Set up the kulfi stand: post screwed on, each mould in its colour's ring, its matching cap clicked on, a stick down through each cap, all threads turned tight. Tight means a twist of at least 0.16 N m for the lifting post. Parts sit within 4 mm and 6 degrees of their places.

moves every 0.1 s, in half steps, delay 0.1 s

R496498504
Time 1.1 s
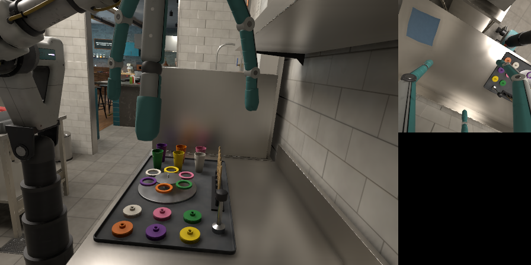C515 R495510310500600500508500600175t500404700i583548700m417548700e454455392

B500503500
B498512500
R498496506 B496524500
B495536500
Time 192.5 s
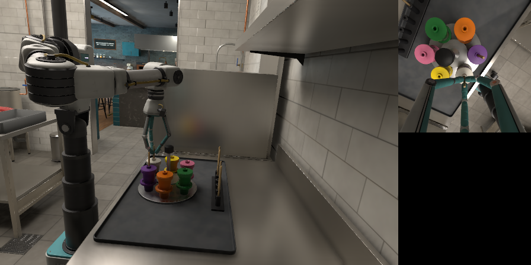C515 R462581467497600503400497505007t500490700i507504700m490506700e418513390

R498454502t500493500i508504500m494503500
R498436502500500498500t500494500m496503500
R506428500498500496500
R518428495494502494500i501501500
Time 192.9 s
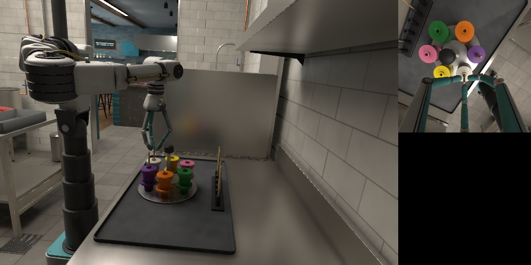C515 R462573467498600503400498504021t500483700i515508700m485509700e419510390

R547440481
R578452468496502498500
R602468456
R612480452
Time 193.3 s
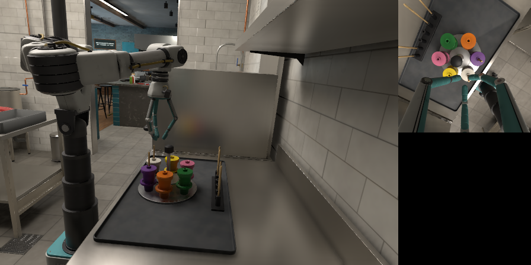C515 R472564463500600500400500506022t500483700i515509700m485509700e422506392

R613490450
R613496450
R612506452e530494526
R612516452e534492530
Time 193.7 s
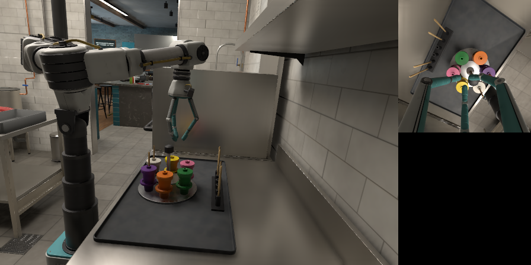C515 R491563454499600501400499506022t500483700i515509700m485509700e427505396

R610524452e538498536
R610530452
R602528454
R592526459
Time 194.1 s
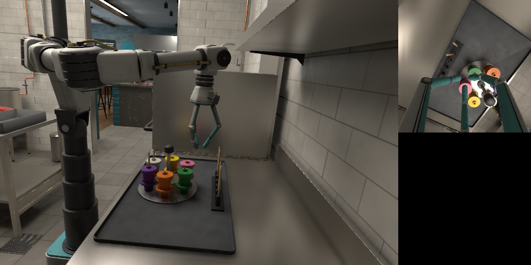C515 R510567446499600501400499506022t500483700i515509700m485509700e434505404

R574522468
R557516475
R533508486
hold
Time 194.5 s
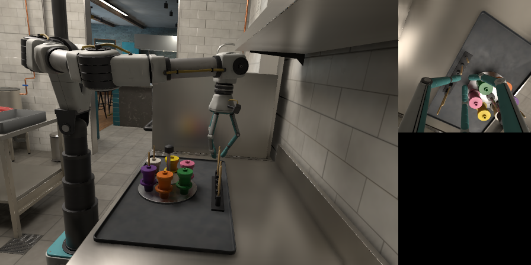C515 R523571440499600500400499506022t500483700i515509700m485509700e440505410

hold
hold
hold
hold
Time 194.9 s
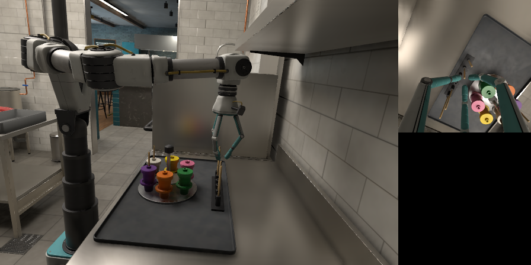C515 R524571440500600500400500506022t500483700i515509700m485509700e440505410

R498522502t500503500i496498500m503498500
R498544502t500505500i495497500m505497500
R498556502t500505500i495497500m505497500
R500548502t500505500i494497500m505497500
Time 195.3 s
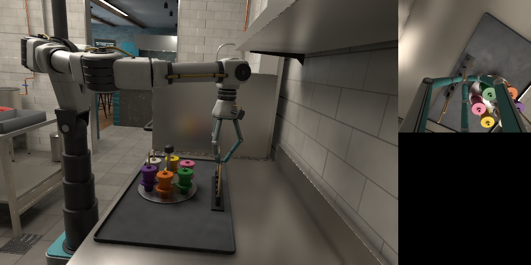C515 R524577440500600500400500506012t500488700i511506700m490506700e440507410

R498532502t500505500i495497500m505497500
R498518502t500505500i494497500m505497500
R496508502t500505500i495497500m505497500
Rt500502499i496498498m503498498
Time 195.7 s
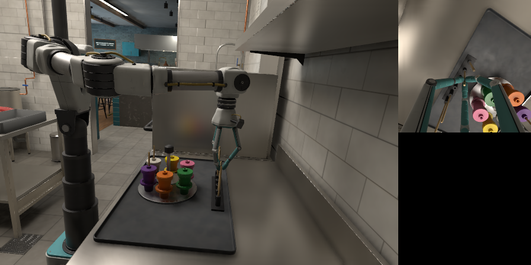C515 R525582440500600500400500506003t500492700i506504701m493505701e440510410

hold
hold
Ri498498499
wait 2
R498480502
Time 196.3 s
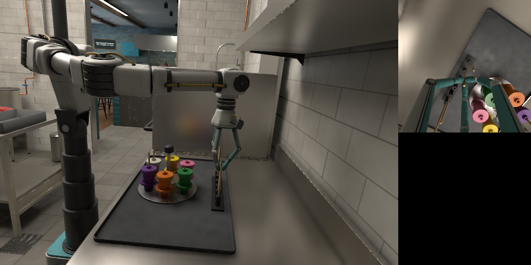C515 R524582439500600500400500506003t500492699i506503700m493504699e439510410

R498458502
R498434502
R494420502
R476426497
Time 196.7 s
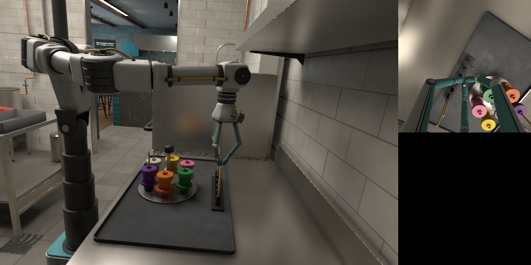C515 R524574439500600500400500506003t500492700i506503700m493504699e440506410

R454438493
R425444486
R405440481
R393440482
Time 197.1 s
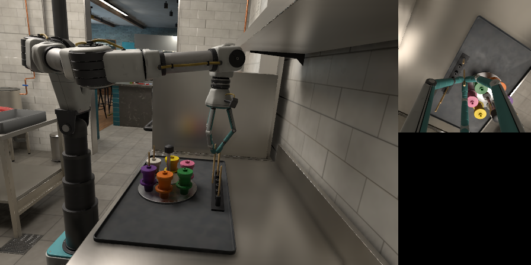C515 R514564437501600500400501506003t500492700i506503700m493504699e433503401

R387444486
R382454497
R380466507
R383478515
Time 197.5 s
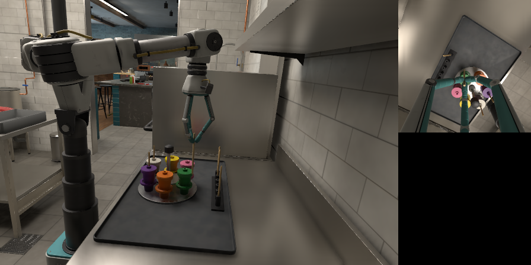C515 R495556435501600500400501506003t500492700i506503700m493504699e420501390

R393486518
R411490519
R433492516i497499499m502497499
R459496510
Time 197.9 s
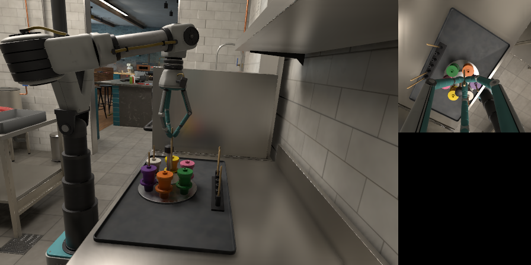C515 R479554438501600500400501506003t500491700i506503700m493504699e411501384

hold
R492498504
hold
hold
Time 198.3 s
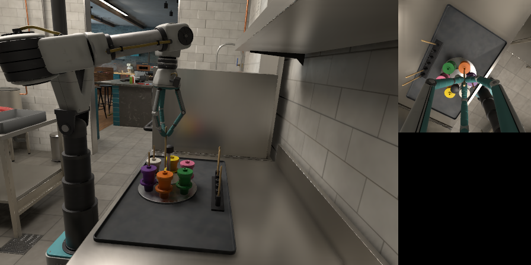C515 R477554438500600500400500506003t500491700i506504700m492504700e410501384

hold
R498506502
R498514502498500500500i498498499m503499499
R498520502
R498520502
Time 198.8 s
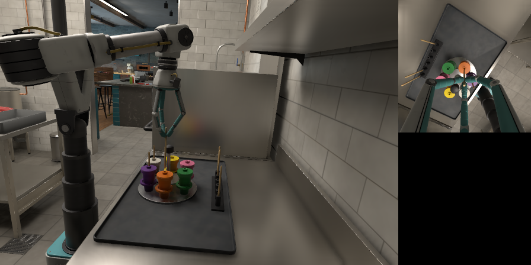C515 R477556438500600500400500506003t500491700i506504700m493504700e410502384

R498522502
R498522502
hold
hold
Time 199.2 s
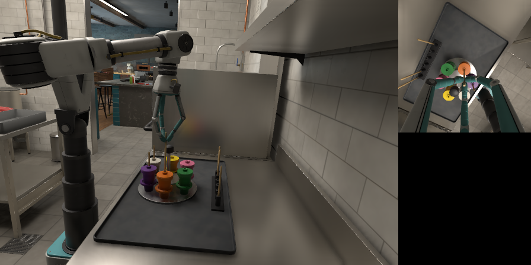C515 R477560438500600499400500506003t500491700i506504700m493504700e410503384

R498500502
hold
hold
R498522504e488502493
R498548504
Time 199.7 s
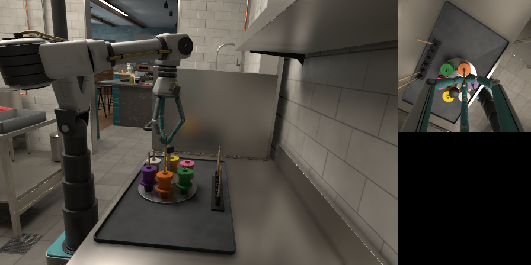C515 R477560438500600499400500506003t500491700i506504700m493504700e409503383

R498578502
R498596502
R496590502
R496570502
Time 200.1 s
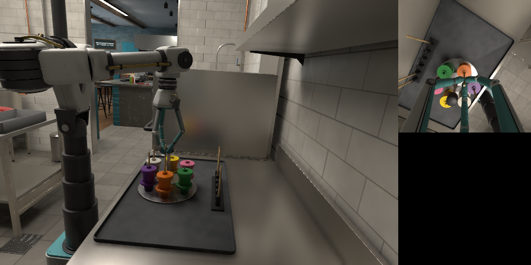C515 R477574438500600499400500506003t500491700i506504700m493504700e408508383

R496540502
hold
hold
hold
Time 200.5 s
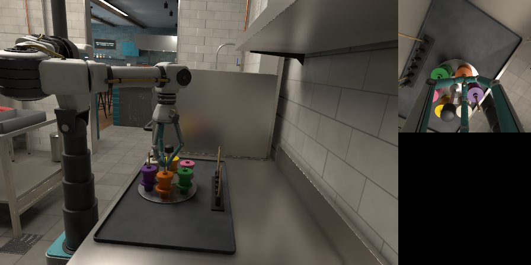C515 R477581438500600499400500506003t500492700i506504700m493504700e408509383

R498498502500498498500m502499499
Rt500501500i499500500m501500500
Rt500499500i501500500m499500500
R498496502500498500500t500498500i501501500m499501500
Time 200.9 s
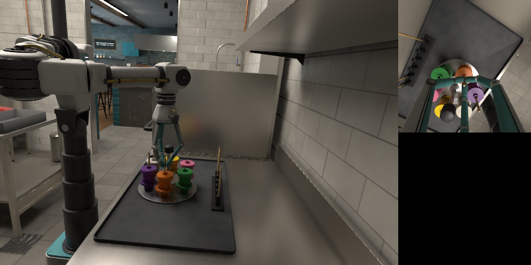C515 R477581438501600499400501505004t500491700i506504700m492504700e407509383

R498488502t500498500i502501500m498501500
R498476502t500497500i503501500m498501500
R498454504t500494500i507504500m495503500
R502438504t500494500i507504500m494503500
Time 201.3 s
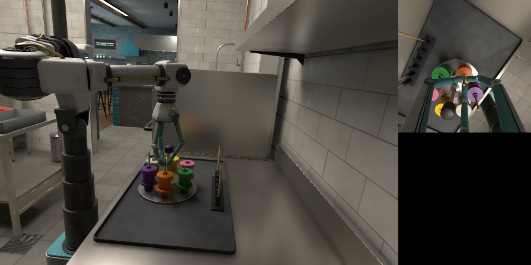C515 R477578438501600499400501504013t500486700i510506700m489506700e407508383

R521440509500502500500
R545452518500504500500m498501500
R572464528
R592468537
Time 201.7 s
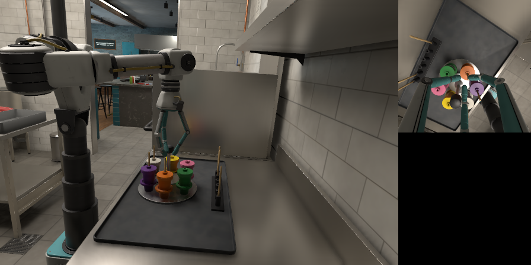C515 R483569440501600500400501506022t500483700i515509700m485508700e414506386

R601476549
R601484560500500500500e588490569
R598498569
R594506575
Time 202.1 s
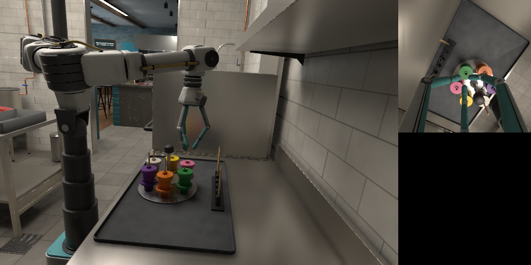C515 R501567449499600500400499506022t500483700i515509700m485508700e429505398

R592512577
R588514577
R584514573
R576512568
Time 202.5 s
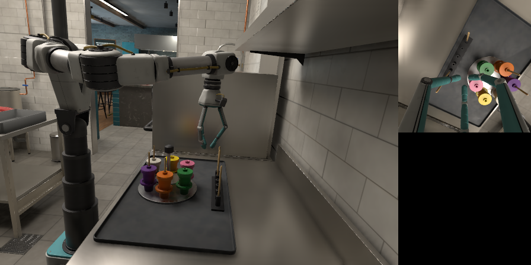C515 R516569461499600500400499506022t500483700i515509700m485508700e442505413

R561510557
R544508544
R526504527
hold
